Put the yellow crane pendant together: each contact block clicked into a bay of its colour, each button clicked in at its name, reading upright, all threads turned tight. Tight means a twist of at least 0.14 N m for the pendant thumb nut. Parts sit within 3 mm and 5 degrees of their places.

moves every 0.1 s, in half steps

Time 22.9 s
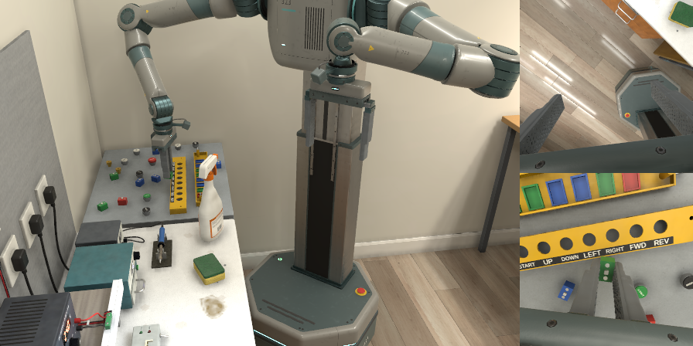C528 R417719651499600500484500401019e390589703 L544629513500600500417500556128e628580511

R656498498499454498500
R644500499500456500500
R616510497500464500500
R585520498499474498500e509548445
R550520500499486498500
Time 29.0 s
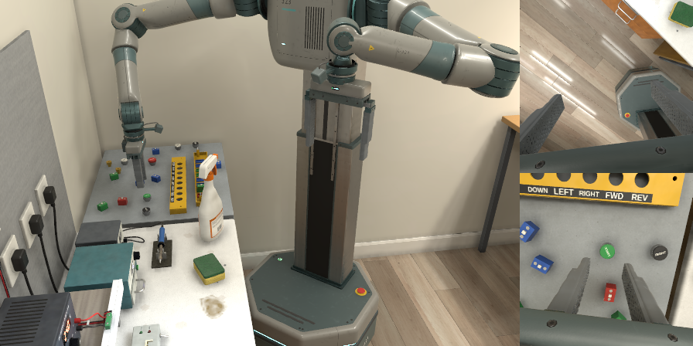C528 R390718634501600500505500400048e388587691 L545628513500600500417500556128e628579511

R397510470
R425524478501504502500
R459542489
R482550497e506534458
R498538501
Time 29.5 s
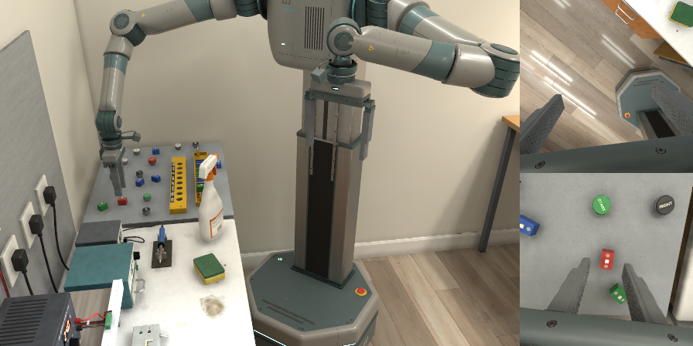C528 R374724630501600501503501400048e388592683 L544628513500600500417500556128e628579511

hold
R502504501498500501500
hold
hold
hold
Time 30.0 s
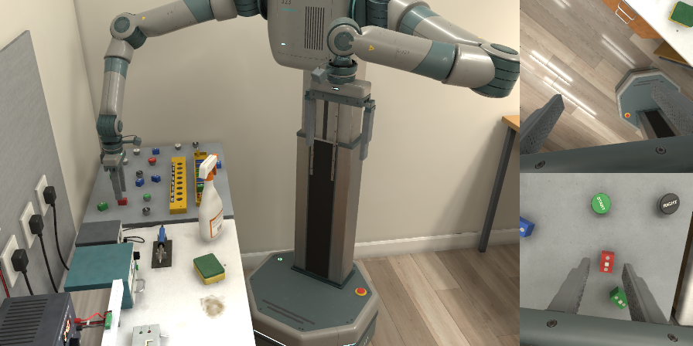C528 R374727630500600500503500400048e388593682 L544628513500600500417500556128e628579511

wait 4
R502496501
hold
hold
R502498501
hold
R502508501500500500485
R504526501
R504538501
